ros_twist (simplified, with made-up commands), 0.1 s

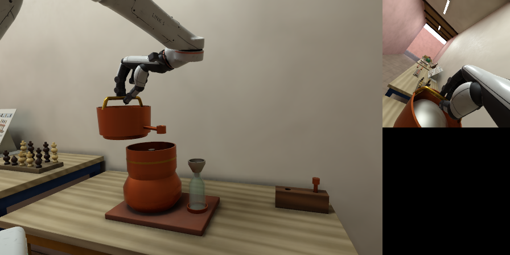R 493 390 392, -22 54 -81, -33 75 58, 5, tips 21 49 176, 34 75 178, 8 76 177, -14 61 79, -31 59 72. Camera 204 -403 371, 58 80 -12, 81 -59 -2

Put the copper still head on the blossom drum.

twist: {linear: {x: 0.110, y: -0.207, z: 0.003}, angular: {x: -0.02, y: 0.00, z: 0.40}}
gripper: {position: 0.000}
thumb: {thumb_x: 0.000, thumb_y: 0.000, thumb_z: 0.000}
index: {index_x: 0.000, index_y: 0.000, index_z: 0.000}
middle: {middle_x: 0.000, middle_y: 0.000, middle_z: 0.000}
ring: {ring_x: 0.000, ring_y: 0.000, ring_z: 0.000}
little: {little_x: 0.000, little_y: 0.000, little_z: 0.000}
